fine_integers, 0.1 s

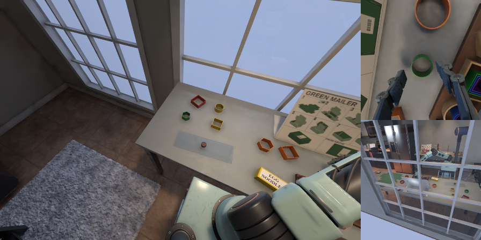R 444 -456 64, 0 1 -100, -84 -54 0, 66. Base. Camera -15 165 710, 52 24 -82, 41 -91 0
44402,-45574,6389,-27487,15065,68,6561,0,0,0

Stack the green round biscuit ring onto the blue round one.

44238,-45841,5212,-27484,15056,56,6561,2,2,0
